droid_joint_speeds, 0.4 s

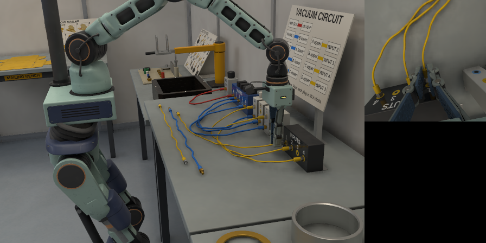R joints 25 55 -1 74 0 51 -25, 583 -256 51, 0 0 -100, 0 100 0, 10. Torso joints 392. Base. Camera 92 -1393 564, 16 93 -34, 98 -19 -5

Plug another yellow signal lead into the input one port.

[0.01, 0.05, 0.03, -0.11, 0.02, 0.00, -0.01, 1.00, 0.000, 0.000, 0.000, 0.000]
